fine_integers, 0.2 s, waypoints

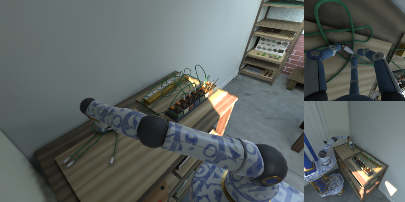R 698 137 884, 21 -38 -90, -29 -91 31, 36, tips 0 -46 147, 14 8 147, -13 7 147. Base. Camera 106 406 1537, 56 -55 -63, -72 -69 -3
69763,13668,88401,27378,-3495,3689,3556,0,-4631,14682,1367,799,14672,-1323,749,14694,0,0,0

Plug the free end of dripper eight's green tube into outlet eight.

70444,13950,88119,27386,-3490,3719,3621,0,-4655,14685,1385,777,14686,-1340,811,14728,-5,29,1
